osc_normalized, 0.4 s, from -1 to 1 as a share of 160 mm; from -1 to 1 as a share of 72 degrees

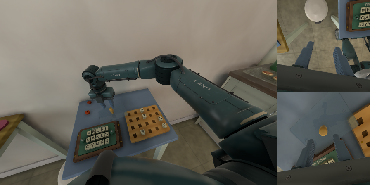R 494 40 91, 0 -10 -99, -33 -94 9, 40. L 341 336 283, 0 1 -100, -32 -95 -1, 44. Base. Camera 110 -24 494, 72 -22 -65, -29 -96 0

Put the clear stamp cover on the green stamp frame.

[0.032, -0.017, -0.038, -0.003, -0.002, 0.003, 0.27, 0.000, 0.000, 0.000, 0.000, 0.000, 0.000, 0.20, 0.000, 0.000, 0.000]
